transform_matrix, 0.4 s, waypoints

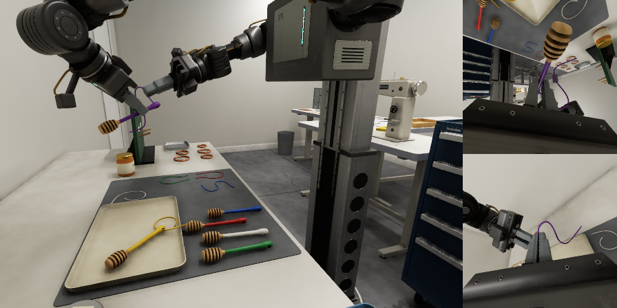R 562 90 317, 90 28 -34, 4 -83 -56, 1. L 586 140 279, -52 -54 -66, 52 -81 26, 9. Base. Camera 551 745 332, -28 -92 -28, -96 29 -1
right matrix: 0.441 0.042 0.897 0.562 -0.485 -0.829 0.278 0.090 0.755 -0.557 -0.345 0.317; gripper: 0.001
left matrix: 0.680 0.519 -0.517 0.586 0.208 -0.813 -0.544 0.140 -0.703 0.262 -0.661 0.279; gripper: 0.009
base: 0.000 0.000 0.000

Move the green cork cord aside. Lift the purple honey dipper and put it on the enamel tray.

right matrix: 0.498 -0.012 0.867 0.552 -0.563 -0.765 0.312 0.102 0.660 -0.643 -0.388 0.301; gripper: 0.000
left matrix: 0.687 0.514 -0.513 0.586 0.209 -0.816 -0.539 0.140 -0.696 0.263 -0.668 0.279; gripper: 0.000
base: 0.001 0.000 0.000
